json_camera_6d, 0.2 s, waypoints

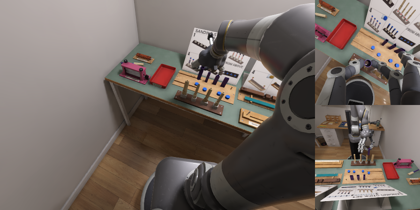R 239 -195 702, 1 9 100, 100 -5 -1, 16, tips 0 -20 175, 30 94 176, 0 18 178, -30 96 176. Base. Camera 715, 0 -58 -82
{"arm": {"position": [0.239, -0.195, 0.702], "rotation": [-0.047, -0.995, 0.094, 0.999, -0.048, -0.008], "gripper": 0.016, "thumb": [0.000, -0.020, 0.175], "index": [0.030, 0.094, 0.176], "middle": [0.000, 0.018, 0.178], "ring": [-0.030, 0.096, 0.176]}, "base": [0.000, 0.000, 0.000]}

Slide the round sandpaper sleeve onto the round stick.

{"arm": {"position": [0.240, -0.186, 0.698], "rotation": [-0.047, -0.995, 0.093, 0.999, -0.048, -0.008], "gripper": 0.001, "thumb": [0.000, -0.014, 0.173], "index": [0.030, 0.095, 0.176], "middle": [0.000, 0.008, 0.174], "ring": [-0.030, 0.095, 0.176]}, "base": [0.000, 0.000, 0.000]}
